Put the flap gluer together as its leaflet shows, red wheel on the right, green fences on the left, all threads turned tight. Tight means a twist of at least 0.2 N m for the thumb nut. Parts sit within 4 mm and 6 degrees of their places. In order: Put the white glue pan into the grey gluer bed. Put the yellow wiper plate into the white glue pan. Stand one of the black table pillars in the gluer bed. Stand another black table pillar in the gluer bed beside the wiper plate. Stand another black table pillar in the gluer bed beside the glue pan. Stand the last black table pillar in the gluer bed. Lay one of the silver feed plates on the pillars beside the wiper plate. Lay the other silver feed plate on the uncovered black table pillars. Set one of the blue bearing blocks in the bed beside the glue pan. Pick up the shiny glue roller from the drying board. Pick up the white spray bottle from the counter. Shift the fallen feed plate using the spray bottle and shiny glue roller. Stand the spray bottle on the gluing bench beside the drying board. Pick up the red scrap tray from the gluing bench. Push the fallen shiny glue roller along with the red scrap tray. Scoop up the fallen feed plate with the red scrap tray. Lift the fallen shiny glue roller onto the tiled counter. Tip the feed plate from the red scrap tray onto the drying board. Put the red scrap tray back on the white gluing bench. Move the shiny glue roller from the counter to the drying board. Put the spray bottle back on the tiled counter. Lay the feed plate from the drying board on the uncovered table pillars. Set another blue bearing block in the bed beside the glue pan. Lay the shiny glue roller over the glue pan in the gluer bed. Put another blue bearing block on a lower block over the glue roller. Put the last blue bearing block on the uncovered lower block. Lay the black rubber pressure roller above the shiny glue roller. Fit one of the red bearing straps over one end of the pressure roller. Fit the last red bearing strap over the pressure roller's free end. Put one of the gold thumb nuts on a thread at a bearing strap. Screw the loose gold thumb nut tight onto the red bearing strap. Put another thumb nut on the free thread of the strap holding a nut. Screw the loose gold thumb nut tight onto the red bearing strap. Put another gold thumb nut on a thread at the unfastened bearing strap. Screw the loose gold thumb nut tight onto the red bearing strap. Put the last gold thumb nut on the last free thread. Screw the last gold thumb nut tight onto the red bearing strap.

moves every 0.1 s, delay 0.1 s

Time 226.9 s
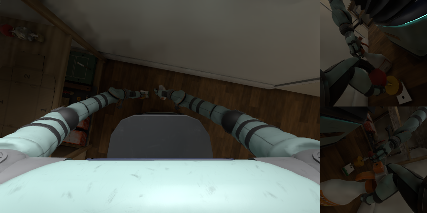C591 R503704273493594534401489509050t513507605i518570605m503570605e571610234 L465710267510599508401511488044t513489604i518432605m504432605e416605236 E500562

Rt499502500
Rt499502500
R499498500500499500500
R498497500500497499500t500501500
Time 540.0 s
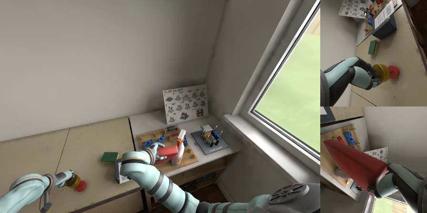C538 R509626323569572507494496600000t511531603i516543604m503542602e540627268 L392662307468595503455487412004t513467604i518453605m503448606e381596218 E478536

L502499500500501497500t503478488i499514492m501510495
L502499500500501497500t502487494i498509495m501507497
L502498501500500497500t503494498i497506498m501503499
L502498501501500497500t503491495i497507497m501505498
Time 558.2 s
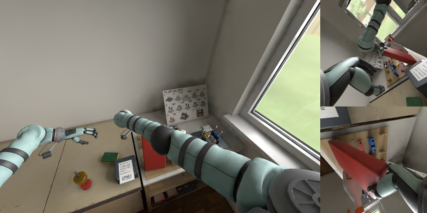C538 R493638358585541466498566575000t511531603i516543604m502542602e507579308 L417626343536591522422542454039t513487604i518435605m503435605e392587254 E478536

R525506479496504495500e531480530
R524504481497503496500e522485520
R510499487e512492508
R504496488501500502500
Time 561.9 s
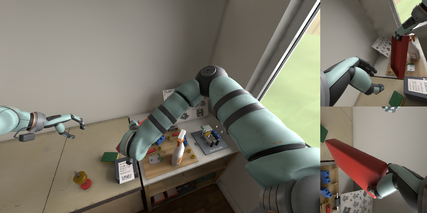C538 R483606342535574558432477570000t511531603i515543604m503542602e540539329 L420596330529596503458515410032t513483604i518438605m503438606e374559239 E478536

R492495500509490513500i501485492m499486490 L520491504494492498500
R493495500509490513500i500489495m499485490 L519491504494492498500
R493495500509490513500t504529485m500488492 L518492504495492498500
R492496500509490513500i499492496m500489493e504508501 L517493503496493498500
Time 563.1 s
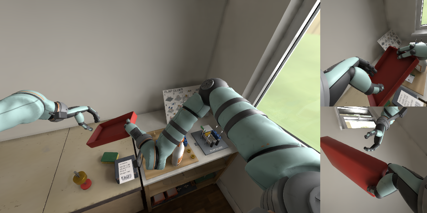C538 R470601344472549583440424525000t511531603i520542604m504542602e545549331 L436589334537593495485501401032t513483604i518438605m503438606e378550249 E478536

Rt505528485i498490496
Ri498489494
L501498499
L502500498
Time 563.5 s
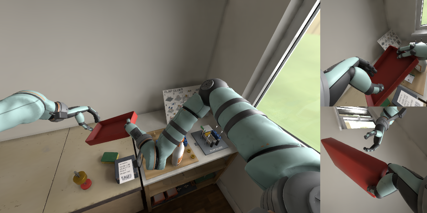C538 R470601344472549583440424525000t511531603i518543604m503542602e546549331 L436590334537593495485501401032t513483604i518438605m503438606e379550250 E478536

Ri499488495m501491495 L503504497500499499500
L503509496500498497500
Ri500487494m501489493 L505512495500498496500
Rt506529485m499485490 L506515495500497496500
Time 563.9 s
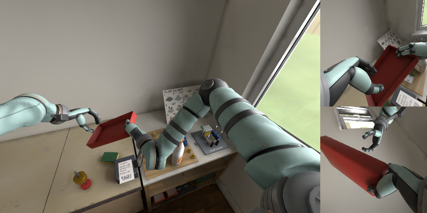C538 R470601344472549583440424525000t511531603i516542604m506543603e545549331 L437592334539592495486501401032t513483604i518438605m503438606e378551249 E478536

L506517495501497496500
Ri501486492m501489493 L507517495501497496500
Rt506530484m501491494 L507516496500498497500
L508515497
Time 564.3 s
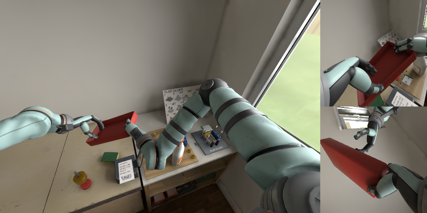C538 R470601344472549583440424525000t511530603i515541604m503541602e546549331 L439600332545589498491502400032t513483604i518438605m503438606e377557247 E478536

Rt506530484i499490496m501493496 L508512498
Ri499492496 L507510499
Ri499490496 L506509499
Ri500487493m502495498 L506508499
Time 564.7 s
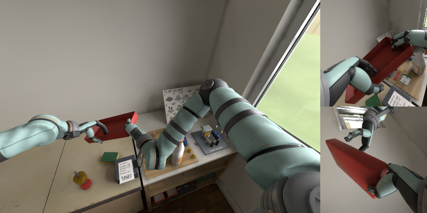C538 R470601344472549583440424525000t512530603i517543604m502541602e546549331 L442606331546589498491502400032t513483604i518438605m503438606e378560248 E478536

Ri499488494 L505507499
Rm502494497 L504504499
Rm501491494
hold
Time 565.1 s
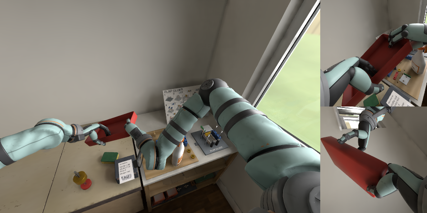C538 R470601344472549583440424525000t512531603i517543604m504542602e546549331 L444610331546589498491502400032t513483604i518438605m503438606e379563249 E478536

Rt505529484m500488492
hold
L501498498500499500500t500499500m500501500
L502497497t501492499i500505499m500504499
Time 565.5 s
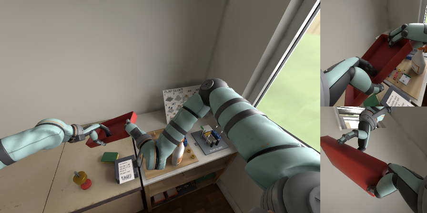C538 R470601344472549583440424525000t512531603i517542604m504542602e545549331 L444610331546589498491502400032t513483604i518438605m503438606e379563249 E478536

L503497496500498501500t500498500i500502500m500503500
Rm501489493 L503497496500498501500t500496500i500504500m500505500
L503497497t499498500i500503500m500504500
L502497498500499500500t500495499m500502499
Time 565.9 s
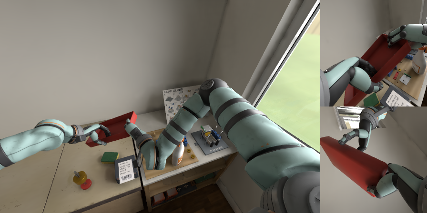C538 R470601344472549583440424525000t511531603i517542604m504542602e546549331 L445609330545589499494502400026t513479604i518441605m503441605e379562249 E478536

Rm501492495 Lt501484496i500509498m500505498
Lt500499500i500500501m500501500
Lt500495499i500503500m500503500
Rm499486491 Lt501489496i500507498m500505499
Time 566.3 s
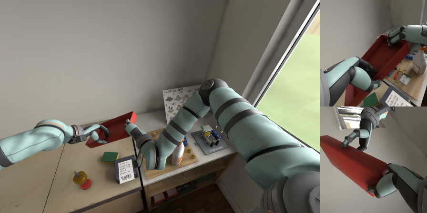C538 R470601344472549583440424525000t512531603i517542604m505543602e545549331 L445609330545589499495502400011t513470603i518447604m503446604e379562249 E478536

Lt503476489i499517493m500510496
hold
Rm500488493 Lt503484493i499511496m501507498
Rm500489494
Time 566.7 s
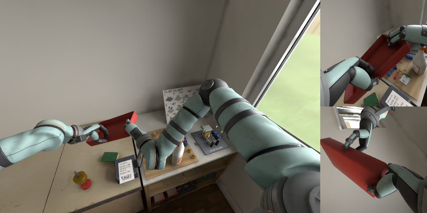C538 R470601344473549583440424525000t511530603i517542604m504542602e546549331 L445609330545589499495502400000t513463600i517453603m503452603e379562249 E478536

Lt503484492i500512495
Lt503482491i500513494m500507497
Li500514494m500507497
hold
hold
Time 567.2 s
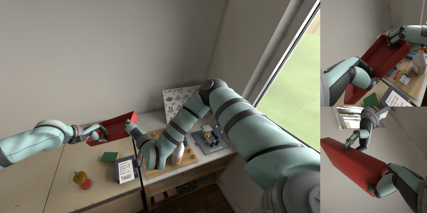C538 R470601344473549583440424525000t511530603i517542604m504542602e545549331 L445609330545589499495502400000t512464601i514454603m504453603e379562249 E478536

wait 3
Rt503516494i500494498m500494497
Rt499500500i500499500m500499500
Rt500499500i500501500m500501500
Rt500499499i500502499m500502500
Rt500499499i500503500m500503500 Lt504480490i502514493m500507497
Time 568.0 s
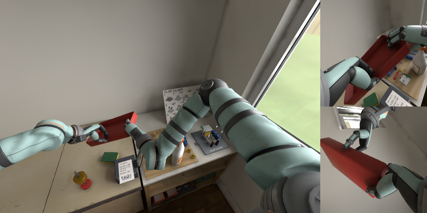C538 R470601344473549583440424525003t511527604i517543604m504542602e545549331 L445609330545589499495502400000t512464601i514454603m504453604e379562249 E478536

Rt500499499i500503500m500504500
Rt500499499i500503500
Ri499503500 Li499513494
Rt501495501i500511501m500509502
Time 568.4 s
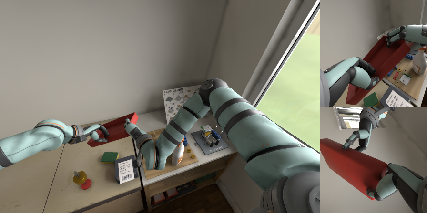C538 R470601344472549583440424525010t511524603i517547604m504546602e546549331 L445609330545589499495502400000t513463601i518454604m504453604e379562249 E478536

R501499499t502489501i500519501m500515503
Rt502482501i500527500m500517503 Lt503481490i502515493m500508496
Rt501476499i500530497m499520501
Rt501476498i500527496m499518501
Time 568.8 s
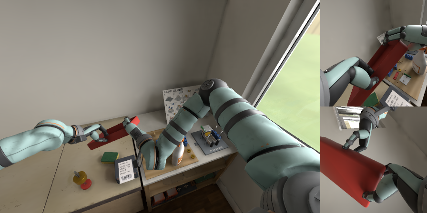C538 R470601344472549583440424525043t513510604i517569605m504561605e546549331 L445609330545589499495502400000t512462601i515453604m503453604e379562249 E478536

Rt500482497i501511499m499513500
Rt499499500i501496502m500507500 Lt502483492i500517492
Rt499508502i501490503
Ri500492502
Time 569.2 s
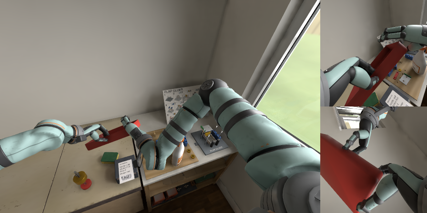C538 R470601344472549583440424525075t513493603i518583604m503577605e546549331 L445609330545589499495502400000t513462601i517452605m503453604e379562249 E478536

Rt500506501
hold
hold
hold
